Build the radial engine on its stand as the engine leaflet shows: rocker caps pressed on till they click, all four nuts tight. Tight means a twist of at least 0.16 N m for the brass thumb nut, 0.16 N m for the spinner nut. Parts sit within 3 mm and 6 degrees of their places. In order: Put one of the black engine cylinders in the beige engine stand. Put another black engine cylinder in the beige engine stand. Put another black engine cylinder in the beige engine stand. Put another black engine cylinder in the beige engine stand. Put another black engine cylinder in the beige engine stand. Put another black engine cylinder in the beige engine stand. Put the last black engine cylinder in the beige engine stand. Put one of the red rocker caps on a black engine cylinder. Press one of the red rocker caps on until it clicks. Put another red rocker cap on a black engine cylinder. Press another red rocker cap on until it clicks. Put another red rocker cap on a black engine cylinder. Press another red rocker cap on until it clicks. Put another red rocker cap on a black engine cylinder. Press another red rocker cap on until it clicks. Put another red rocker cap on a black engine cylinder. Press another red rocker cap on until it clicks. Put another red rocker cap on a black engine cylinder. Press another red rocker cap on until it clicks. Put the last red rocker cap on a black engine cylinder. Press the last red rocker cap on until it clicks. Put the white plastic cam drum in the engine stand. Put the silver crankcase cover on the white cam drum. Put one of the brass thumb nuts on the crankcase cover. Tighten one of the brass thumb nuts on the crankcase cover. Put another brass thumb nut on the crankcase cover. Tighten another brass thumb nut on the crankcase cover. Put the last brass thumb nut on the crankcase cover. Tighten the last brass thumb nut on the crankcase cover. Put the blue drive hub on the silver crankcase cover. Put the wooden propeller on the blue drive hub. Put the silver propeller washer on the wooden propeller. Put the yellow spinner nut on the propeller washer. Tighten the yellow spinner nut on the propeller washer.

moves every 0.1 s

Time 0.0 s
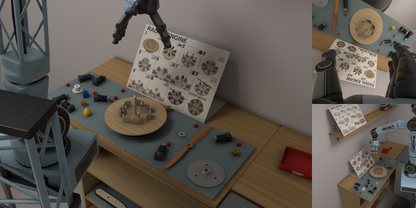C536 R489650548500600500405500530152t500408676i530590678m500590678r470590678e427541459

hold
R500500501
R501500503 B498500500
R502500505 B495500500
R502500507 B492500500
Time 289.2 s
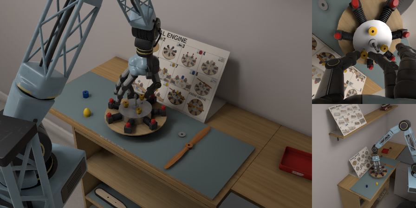C536 R488708546493600499402493482017t500479676i530595676m500520678r470595676e467559467

R500504499
R500504499
R500503500
R500503500
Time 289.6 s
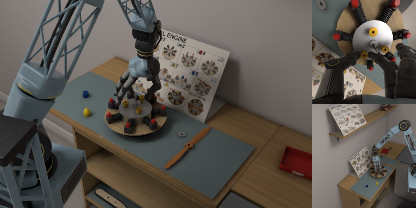C536 R488710546493600500402493482017t500479676i530595676m500520678r470595676e469559467

R500504500
R500504500
R500504500500503500500
R500502499500521500500
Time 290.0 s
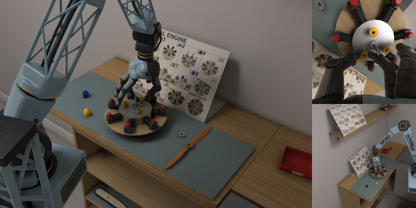C536 R488712546492600500401492487017t500479676i530595676m500520678r470595676e469560468

R500501499500539500500
R500500499500548500500
R499500499500549500500
R499500499500548500500
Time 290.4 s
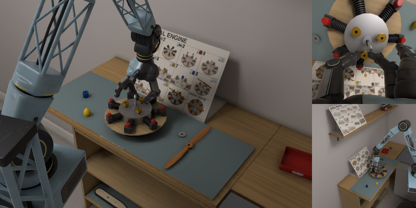C536 R488712545494600505416492553017t500479676i530595676m500520678r470595676e462557470

R499500499500547499500
R500500500500546499500
R499500500500545500500
R500500500500545500500
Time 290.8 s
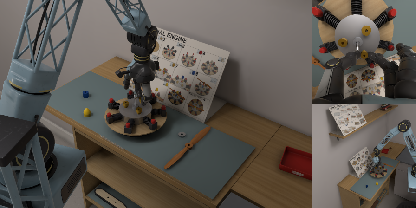C536 R488712545498600507468492595017t500479676i530595676m500520678r470595676e454555474

R500500500500533500500
R500500500500515500500
hold
hold
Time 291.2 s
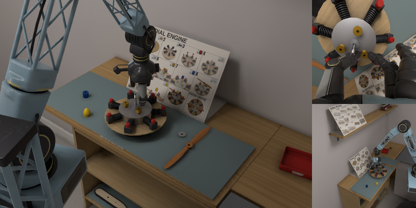C536 R488712545500600508490492599017t500479676i530595676m500520678r470595676e450555475

Rt500511496m500483493r500499500
Rt500505498m500492497
R500500500500496500500t500499500m500500501r500501500
R500501501499482502500m500501500r500501500
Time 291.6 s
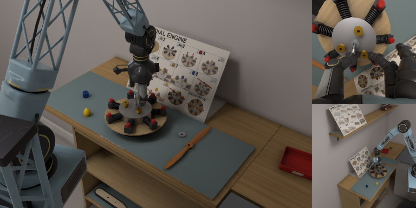C536 R488711545499600507484493598020t500478676i530595676m500521678r470595676e450555475

R500501501498467504500
R501501501498458502500t500499500m500501500
R500500500501455500500m500502500
R499500500502455499500t500497500m500503500
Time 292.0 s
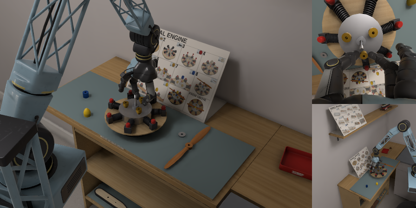C536 R488712545494600504430493571022t500477676i530595676m500522678r470596676e458557473

R500500500503455498500m500502500
R501500501503455498500
R500500500503456498500t500502500i500530481m500498500r500529481
R500500500502456498500t500502499m500497499
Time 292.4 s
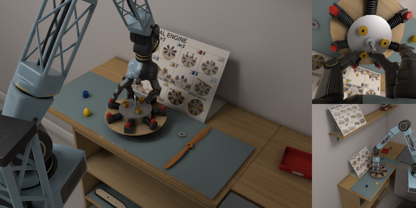C536 R488712545495600504401494513024t500476676i530611668m500523678r470610668e464558469

R500501500502457499500t500508497i500519487m500489496r500519487
R500500500502472499500t500502500i500507494m500498500r500508493
R500500500501493500500t500505499i500501499m500494499r500501499
R499499500499518501500t500510497i500499500m500485495r500494505
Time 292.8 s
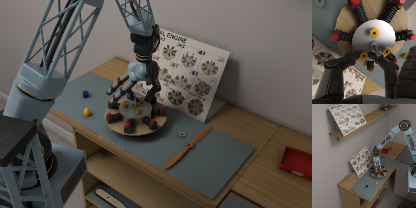C536 R488712546494600504401495484019t500477676i530622659m500519677r470623658e469559466

R500500500498538502500t500513495i500493505m500480492
R500500500497549502500t500511496i500492506m500485494r500492506
R500499500497551502500t500509497i500492506m500487495r500492506
R500500500497550502500t500508498i500492505m500489497r500492505
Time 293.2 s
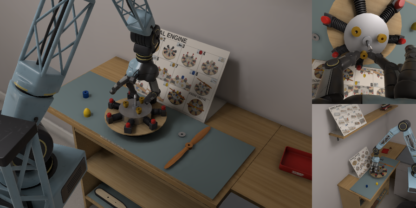C536 R488712546494600504415493552017t500478675i530613666m500519677r470613666e462558470

R500500500497549502500t500507498i500492505m500491497r500492505
R500499500497549502500t500506498i500492505m500492497r500492505
R499500500497549502500t500504499i500492505m500494498r500492505
R499500500497546501500t500503499i500494503m500495498r500494503
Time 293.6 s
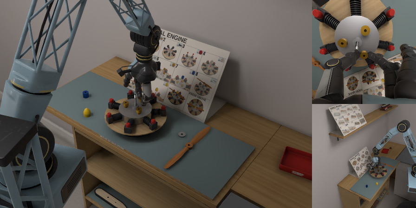C536 R488712546494600504471494595018t500478675i530603672m500519678r470603672e456557475

R499500500498530501500t500501500i500501499m500498500r500501499
R500500500499509500500t500500499i500505497m500499500r500505497
R500500499501482499500t500499500m500501500
R500500500502462498500
